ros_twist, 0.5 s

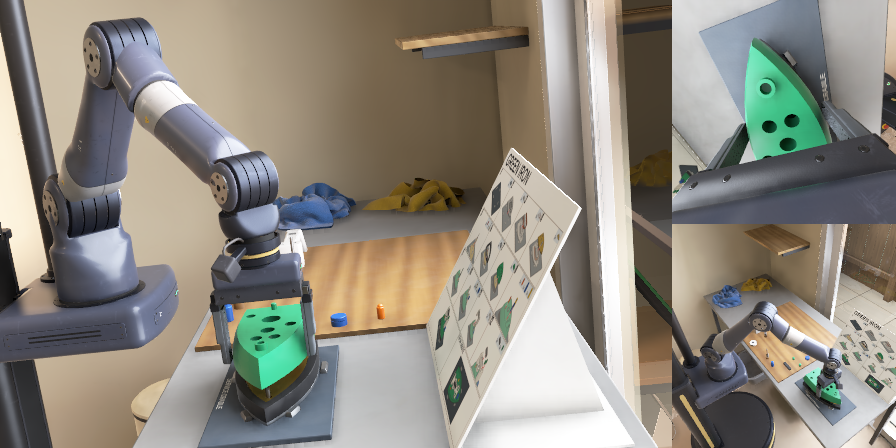R 420 -429 871, 0 0 -100, -100 0 0, 99. Base. Camera 591 -1496 1269, -6 97 -22, 99 3 -12

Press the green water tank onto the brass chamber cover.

twist: {linear: {x: 0.001, y: -0.002, z: -0.020}, angular: {x: 0.02, y: -0.01, z: 0.02}}
gripper: {position: 0.089}
cmd_vel: {linear: {x: 0.000, y: 0.000}, angular: {z: 0.000}}
